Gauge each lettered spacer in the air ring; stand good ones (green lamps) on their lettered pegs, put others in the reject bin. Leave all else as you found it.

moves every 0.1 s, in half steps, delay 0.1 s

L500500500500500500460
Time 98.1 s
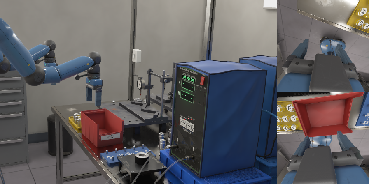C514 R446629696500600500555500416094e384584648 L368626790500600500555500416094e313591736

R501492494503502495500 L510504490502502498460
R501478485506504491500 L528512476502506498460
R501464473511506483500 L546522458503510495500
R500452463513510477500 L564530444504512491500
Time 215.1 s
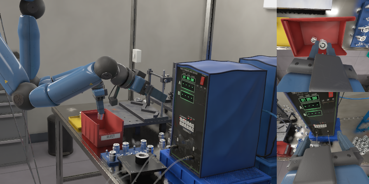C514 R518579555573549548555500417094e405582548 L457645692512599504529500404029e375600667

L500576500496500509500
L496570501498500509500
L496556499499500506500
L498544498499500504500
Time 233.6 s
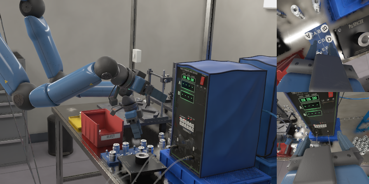C514 R518579555573549548555500417094e405582548 L504649648531595496487500401039e407595664

L463448587500476498500
L460452590502476498500
L460456590502474500500
L458462591500474500500
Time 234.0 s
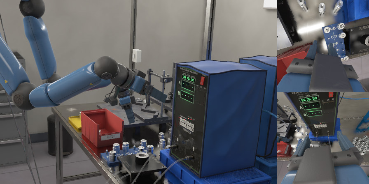C514 R518579555573549548555500417094e405582548 L496638668532595501505500400039e398597668

L454468591500474500500
L450476594502474502500
L448486595502474502500
L444494594500474502500
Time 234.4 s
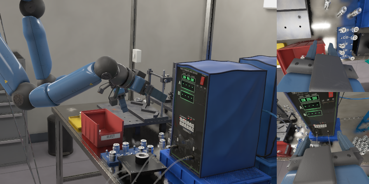C514 R518579555573549548555500417094e405582548 L485633688531595508525500403039e391599671

L444500592500474500500
L442506592500472500500
L439508590502472502500
L437504591502474502500
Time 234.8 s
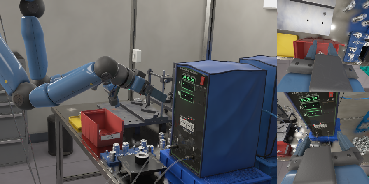C514 R518579555573549548555500417094e405582548 L472633708529595513544499410039e384599671

L437502589502474502500
L437504589500474502500
L437506589500474500500
L435512587502472500500
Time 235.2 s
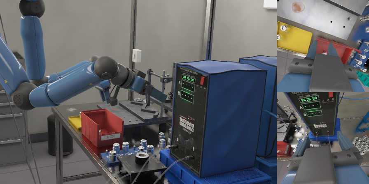C514 R518579555573549548555500417094e405582548 L458634728526595518560499420039e382600671

L434520583502472502500
L433528580500474502500
L435536577500474502500
L434542575502472502500
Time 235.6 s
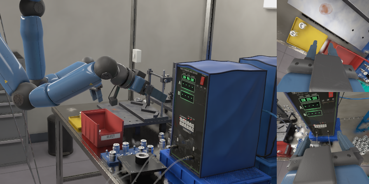C514 R518579555573549548555500417094e405582548 L444640745521595523575499434039e381599672

L436548573502472500500
L435552571500474500500
L436554567500476502500
L443550559500478502500
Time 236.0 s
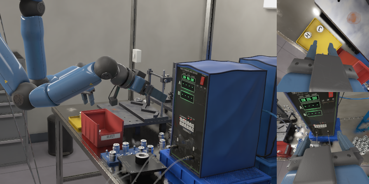C514 R518579555573549548555500417094e405582548 L430651761516595526587499450039e382599675

L451542551500480502500
L461530539502484500500
L473522526502490500500
L485512515500494502500
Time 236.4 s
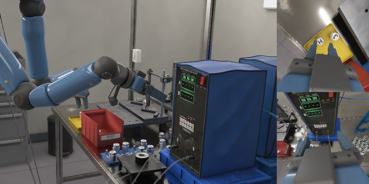C514 R518579555573549548555500417094e405582548 L421658769513595528592499461039e383599679

hold
hold
L500500500
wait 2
L500514498
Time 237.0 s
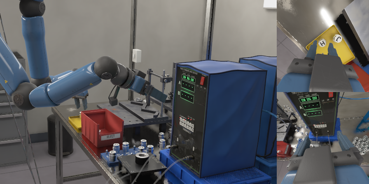C514 R518579555573549548555500417094e405582548 L421659770511595528592500462039e383599680

L500526498
L500532498
L500530500
L500522498
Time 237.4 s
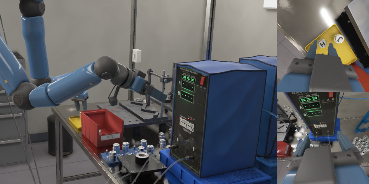C514 R518579555573549548555500417094e405582548 L420665770511595528592500462039e383599680

L500514498
hold
hold
hold
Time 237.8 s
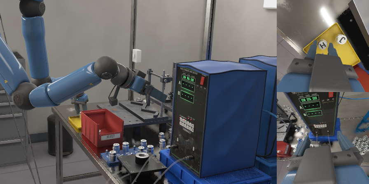C514 R518579555573549548555500417094e405582548 L421667770511595528592500462039e383599680

L500500500500500500461
hold
hold
hold
hold
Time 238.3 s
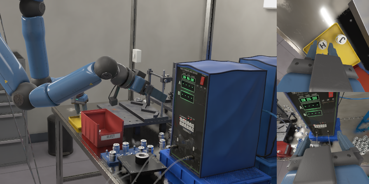C514 R518579555573549548555500417094e405582548 L421667770511595528592500462029e383599680

hold
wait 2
L500484500
L500466500
L500446500
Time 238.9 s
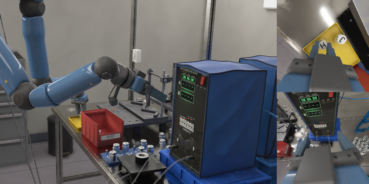C514 R518579555573549548555500417094e405582548 L421665770511595528592500462029e383599680

L501432496
L516426478500508498500
L536428456502516498500
L548434439502520500500
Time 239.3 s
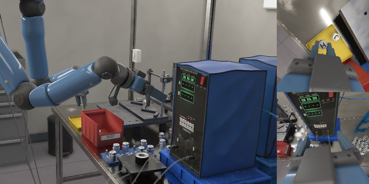C514 R518579555573549548555500417094e405582548 L423651766513595528591500458029e382599676

L556438427500522500500
L559442422500524500500
L559448422500526500500
L561454420500526498500
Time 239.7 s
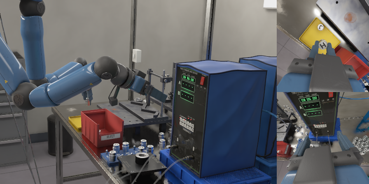C514 R518579555573549548555500417094e405582548 L435637750517595526582501443029e380600671

L562456415500526498500
L561460413500528500500
L559466412498528500500
L560472408498528498500
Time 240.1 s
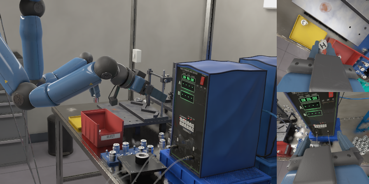C514 R518579555573549548555500417094e405582548 L448628732522595523569501428029e379600669

L560478406498528498500
L557486404498528500500
L557494402500528500500
L557500400500528498500
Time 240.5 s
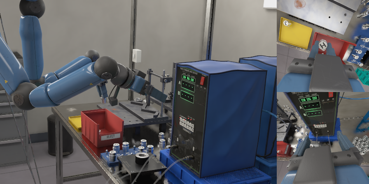C514 R518579555573549548555500417094e405582548 L461625711526595517553501415029e379600669

L555502401498528498500
L553506401498528500500
L550508399498528500500
L550508398498528500500
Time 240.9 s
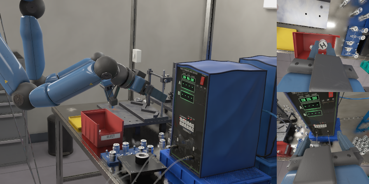C514 R518579555573549548555500417094e405582548 L473626689529595511534501406029e383599669

L550508398500528498500
L550510398500528498500
L548510396498528500500
L546510396498528500500
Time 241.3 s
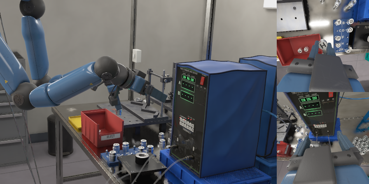C514 R518579555573549548555500417094e405582548 L483628667530595505514501401029e392599668

L546512396500528498500
L544516397500526498500
L544518397498526500500
L542520397498528500500
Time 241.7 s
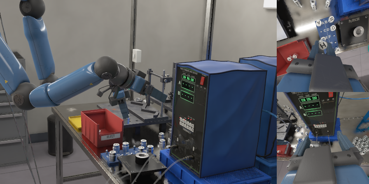C514 R518579555573549548555500417094e405582548 L493632645530595499494501400029e402596662

L542522397498528498500
L540526398500528498500
L536530400500526500500
L534532409500524500500
